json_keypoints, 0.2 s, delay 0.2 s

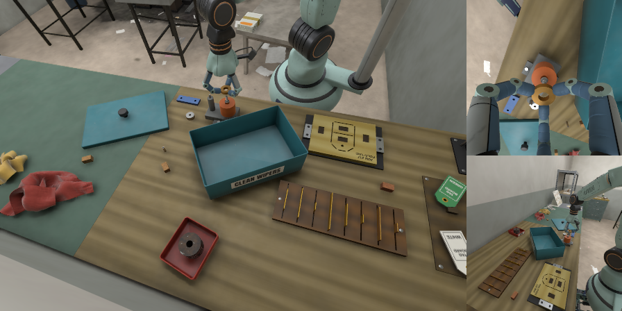R 304 -135 119, 0 0 -100, 96 29 0, 31, tips 0 -25 132, 20 11 132, -19 11 132. Base. Camera 747 232 619, -42 -35 -84, -56 83 -6
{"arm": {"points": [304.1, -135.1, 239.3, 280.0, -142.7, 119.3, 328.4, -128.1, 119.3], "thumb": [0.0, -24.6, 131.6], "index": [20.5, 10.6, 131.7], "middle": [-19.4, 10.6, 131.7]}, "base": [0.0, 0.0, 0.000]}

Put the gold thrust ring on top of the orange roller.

{"arm": {"points": [305.6, -135.2, 201.7, 288.6, -140.6, 81.7, 322.7, -130.4, 81.7], "thumb": [0.0, -19.9, 129.4], "index": [14.1, 6.5, 128.5], "middle": [-13.5, 6.2, 128.6]}, "base": [-0.1, -0.3, 0.000]}
